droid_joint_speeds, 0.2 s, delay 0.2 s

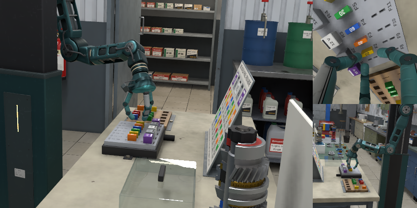R joints 96 9 94 -26 -69 -135, -4 -412 87, 1 -7 -100, 73 68 -4, 29, tips 0 -16 152, 32 18 152, -14 8 153. Torso joints 812. Base. Camera -1278 -896 480, 92 31 -25, 33 -94 5

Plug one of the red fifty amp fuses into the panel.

[-0.64, -0.18, 0.29, -0.30, -0.50, 0.48, 0.80, 0.000, 0.000, 0.000, 0.000, 0.000, 0.000, 0.000, 0.000, 0.000, 0.000, 0.000, 0.000, 0.00]
